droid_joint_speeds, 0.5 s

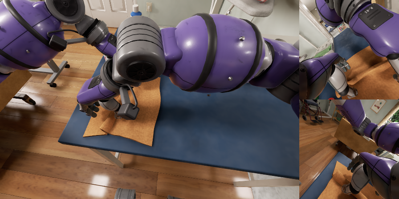R joints 114 14 -83 119 72 -64 16, 345 150 41, 0 0 -100, 2 100 0, 48, tips 15 15 124, 21 78 125, 4 79 125, -12 79 121. L joints 93 49 -50 108 98 -81 -40, 474 121 42, 0 0 -100, 2 100 0, 62, tips 15 -8 124, 21 -85 125, 4 -85 125, -13 -86 122. Torso joints 265. Base. Head 8 56. Camera 198 10 354, 55 8 -83, 14 -99 0

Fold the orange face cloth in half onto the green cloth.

[-0.05, 0.01, -0.04, 0.00, -0.06, 0.03, -0.01, 0.50, 0.000, 0.000, 0.000, 0.000, 0.000, 0.000, 0.000, 0.000, 0.000, 0.000, 0.000, 0.000, -0.04, 0.00, -0.01, -0.01, -0.03, 0.03, -0.03, 0.35, 0.000, 0.000, 0.000, 0.000, 0.000, 0.000, 0.000, 0.000, 0.000, 0.000, 0.000, 0.000, 0.000, 0.000, 0.000, 0.000, 0.00, 0.00]
